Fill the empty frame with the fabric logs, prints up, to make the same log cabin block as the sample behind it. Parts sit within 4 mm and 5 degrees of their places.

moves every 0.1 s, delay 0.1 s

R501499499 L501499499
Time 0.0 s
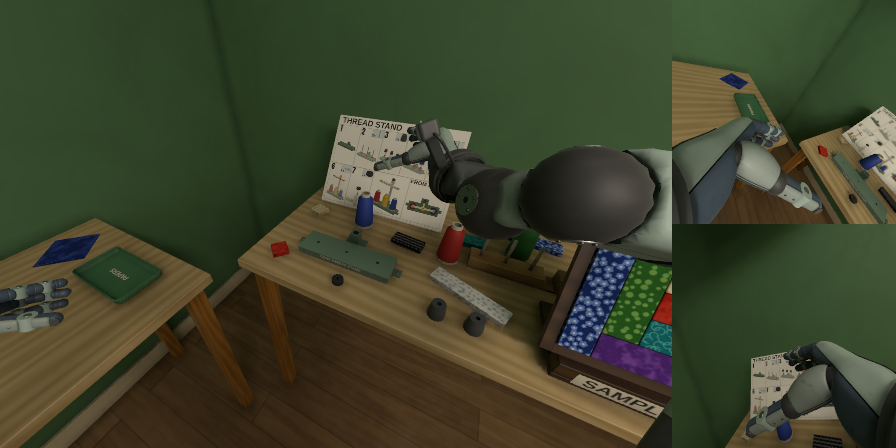C537 R526538354436531570564472571080t513490603i518589604m503590605r489590602e598533281 L420562297572532561569471434081t513510603i518411604m503411605r489410602e377575205 E486536

R501498499 L501498499
R501495499e500496500 L501495499e500496500
R501491499e500491501 L500491499e500491500
R501487499e500486501 L500486499e500487500
R501483499e500483501 L501483499e500483500
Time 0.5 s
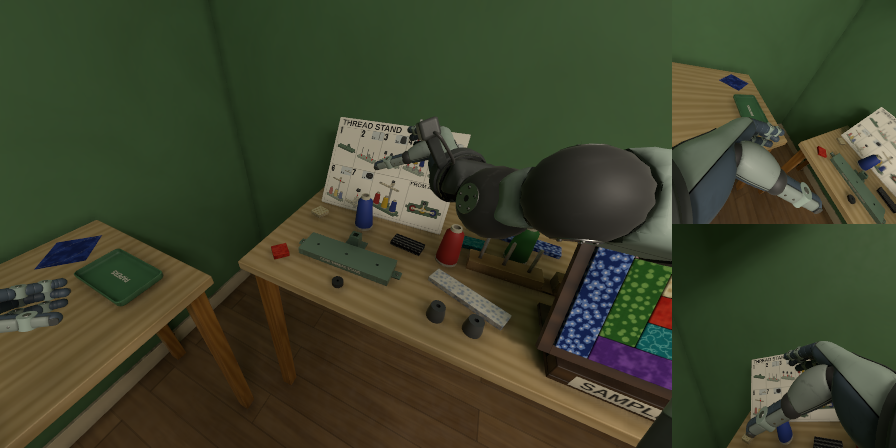C537 R526537354436531570564472571080t513490603i518589604m503590605r489590602e598533281 L420562297572532561569471434081t513510603i518411604m503411605r489410602e377576205 E486536

R501479499e499480500 L501479499e500480500
R501476499e499478499 L501476499e500476501
R500474499e499478499 L501474499e500475501
R500475499e499479500 L501475499e500476501
R501478499e500480500 L501478499e500479501
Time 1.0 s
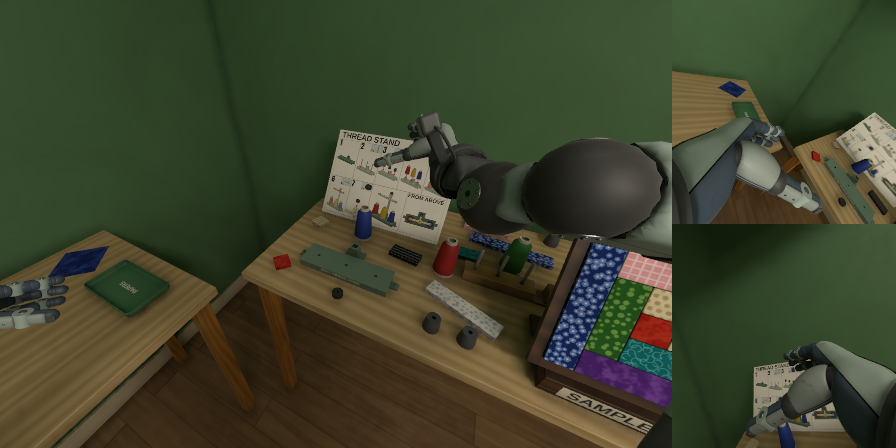C537 R526536354436531570564472571080t513490603i518589604m503590605r489590602e598533281 L420560297572532561569471434081t513510603i518411604m503411605r489410602e377575205 E486536

R501481499e500481501 L501481499e500481500
R501481499e500481501 L501481499e500481500
R501479499e500480500 L500479499e500480500
R501480499e500480500 L500480499e500480500
R501481498e500480501 L501481499e500481500
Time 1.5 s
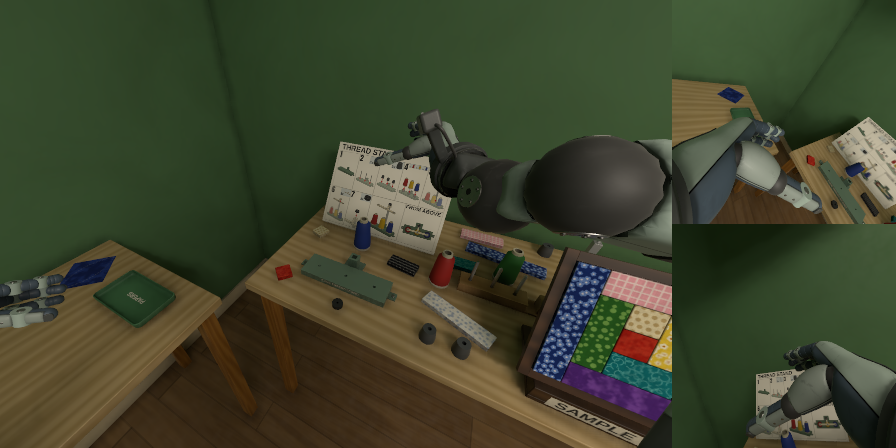C537 R526536354436531570564472571080t513490603i518589604m503590605r489590602e598532281 L420560297572532561569471434081t513510603i518411604m503411605r489410602e377574205 E486536

R501480499e500480501 L501479499e500480500
R501479499e500480501 L501479499e500480500
R501479499e500480500 L501479499e500479500
R501480499e500480500 L501479499e500480500
R501480499e500480501 L501480499e500480500
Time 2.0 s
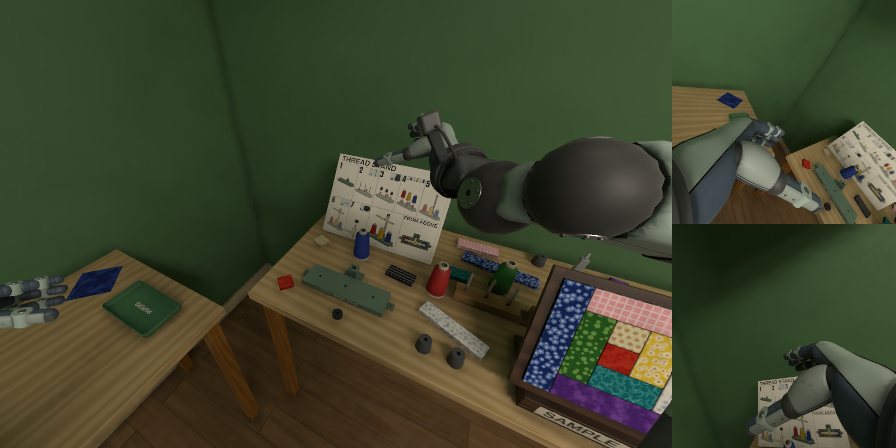C537 R526536354436531570564472571080t513490603i518589604m503590605r489590602e598533281 L420560297572532561569471434081t513510603i518411604m503411605r489410602e377575205 E486536

R501479499e500480501 L501479499e500480500
R501478499e500479500 L501478499e500479500
R501478499e500479500 L501478499e500479500
R501479498e500479500 L501479499e500479500
R501479498e500479501 L501479499e500480500
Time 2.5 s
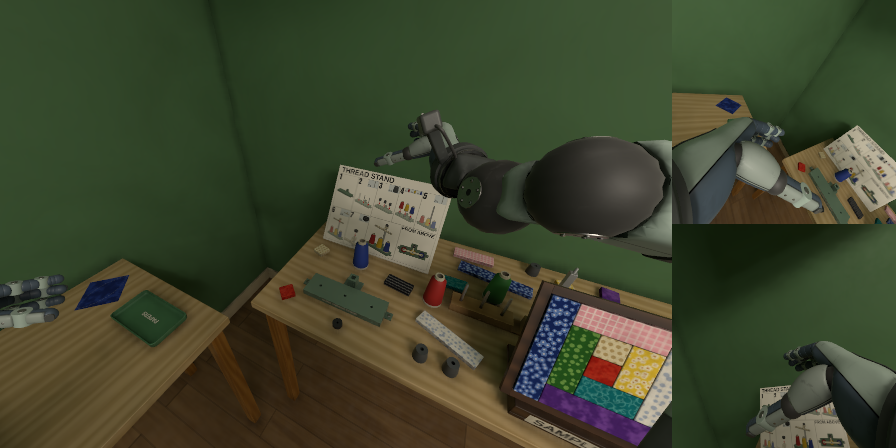C537 R526536354436531570564472571080t513490603i518589604m503590605r489590602e598532281 L420560297572532561569471434081t513510603i518411604m503411605r489410602e377574205 E486536

R501479499e500479501 L501479499e500479500
R501479499e500479501 L501478499e500479500
R501478499e500479500 L501478499e500478500
R501478499e500479500 L501478499e500479500
R501479499e499479500 L501479499e500479500
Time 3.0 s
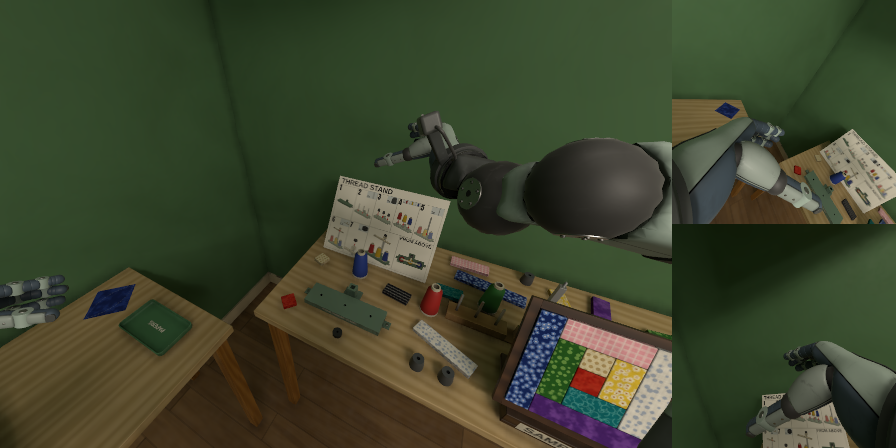C537 R526536354436531570564472571080t513490603i518589604m503590605r489590602e598533281 L420560297572532561569471434081t513510603i518411604m503411605r489410602e377575205 E486536

R501480499e500480501 L501480499e500481500
R501482499e500481501 L501482499e500482499
R501486499e500482502 L501486498e500485498
R501491498e500488502 L500491499
R501495498e500495501 L500494499
